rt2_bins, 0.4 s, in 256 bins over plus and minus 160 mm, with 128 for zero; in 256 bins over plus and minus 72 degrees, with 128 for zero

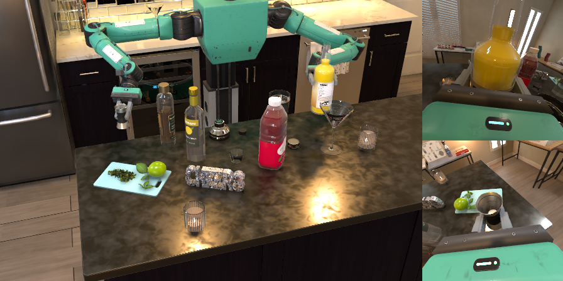R 570 -615 165, 78 -36 -51, -42 -91 1, 29. L 673 195 233, 94 -34 0, -34 -94 -1, 81. Base. Camera 2229 -715 1042, -82 23 -52, 28 96 -2

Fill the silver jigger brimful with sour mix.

0 143 154 207 129 127 138 255 128 128 128 128 128 128 91 128 128 128
